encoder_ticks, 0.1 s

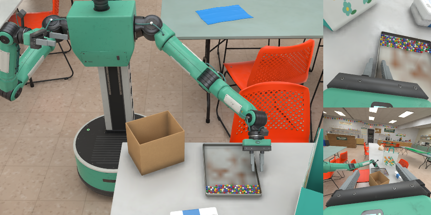R joints 66 24 -15 106 -80 72 -27, 560 -82 517, 15 99 -7, 96 -13 27, 110. L joints 46 46 -9 45 -120 56 -31, 763 708 25, 71 -1 -70, 0 -100 1, 24. Torso joints 512. Camera 2031 394 1275, -80 -5 -59, -4 100 -3
2800,2317,1879,3251,1137,2871,1742,110,2571,2572,1947,2559,684,2684,1690,24,512

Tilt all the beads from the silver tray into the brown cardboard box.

2800,2317,1879,3251,1137,2871,1742,110,2568,2572,1947,2560,684,2682,1690,24,512
